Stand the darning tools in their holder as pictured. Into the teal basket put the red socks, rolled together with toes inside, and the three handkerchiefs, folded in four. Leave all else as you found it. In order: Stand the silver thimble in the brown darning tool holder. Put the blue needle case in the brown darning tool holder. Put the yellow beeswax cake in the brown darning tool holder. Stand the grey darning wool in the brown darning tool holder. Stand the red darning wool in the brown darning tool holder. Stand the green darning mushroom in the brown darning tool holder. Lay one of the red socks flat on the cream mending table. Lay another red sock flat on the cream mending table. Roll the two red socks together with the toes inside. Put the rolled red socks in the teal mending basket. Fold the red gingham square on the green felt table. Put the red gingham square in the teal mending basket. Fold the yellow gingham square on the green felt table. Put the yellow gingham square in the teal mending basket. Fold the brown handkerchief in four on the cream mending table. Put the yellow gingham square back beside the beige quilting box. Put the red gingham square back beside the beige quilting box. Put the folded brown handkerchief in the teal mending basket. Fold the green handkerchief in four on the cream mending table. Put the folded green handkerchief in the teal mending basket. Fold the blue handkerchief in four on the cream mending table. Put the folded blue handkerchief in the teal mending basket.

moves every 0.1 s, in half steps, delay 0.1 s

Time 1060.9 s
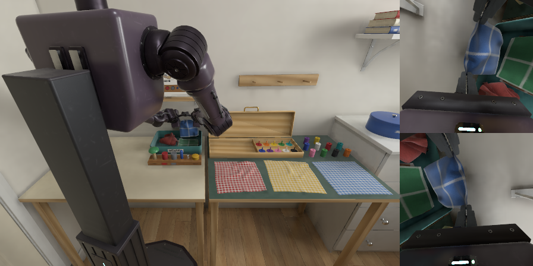C528 R493629538494555583513418555002e516570407 L463630539511555583514582444002e383568452

R501496502502500499500
R500498496
hold
hold
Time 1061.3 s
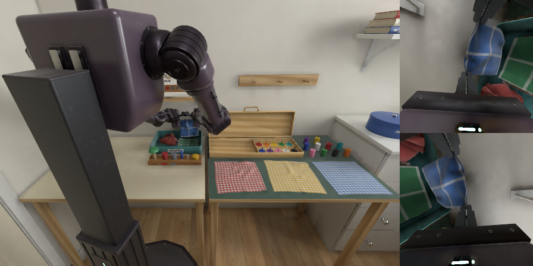C528 R493629539494555584512417555002e515569409 L462630540511554583513582445002e384568453

hold
hold
hold
hold
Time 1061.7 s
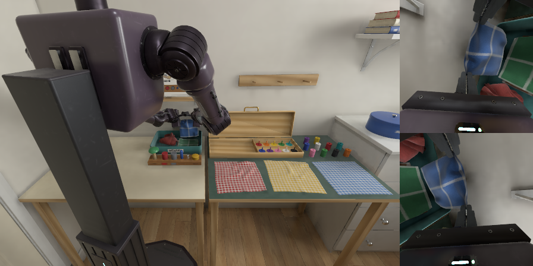C528 R493629539494555584512417555002e515569409 L462630540511554583513582445002e384568453

hold
hold
hold
hold
